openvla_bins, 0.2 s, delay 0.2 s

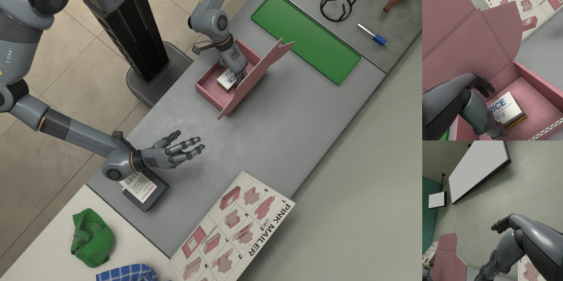R -70 -4 754, 77 -49 41, 58 27 -77, 96, tips 17 -13 122, 29 102 125, 6 107 125, -13 40 67. L 75 -249 968, 0 14 99, -75 -66 9, 72, tips 17 -2 124, 28 -90 125, 6 -90 125, -13 -40 67. Base. Camera 1011, 1 -13 -99

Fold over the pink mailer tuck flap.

128 128 128 128 128 128 255 128 128 128 128 128 128 128 128 128 128 128 128 127 126 123 128 129 127 158 128 127 128 128 128 128 128 129 128 128 128 128 128 128 128
